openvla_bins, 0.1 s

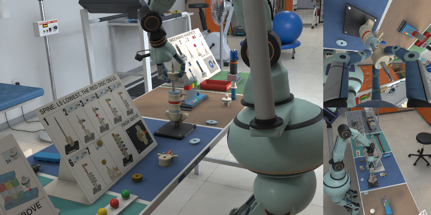R 37 -119 1446, 31 71 63, 48 -69 54, 40, tips 0 -24 144, 27 10 146, -28 12 146. Base. Camera 590, -5 -94 -32

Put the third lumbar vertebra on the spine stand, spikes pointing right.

129 136 131 128 128 128 45 128 128 128 128 128 128 128 128 128 128 128 128
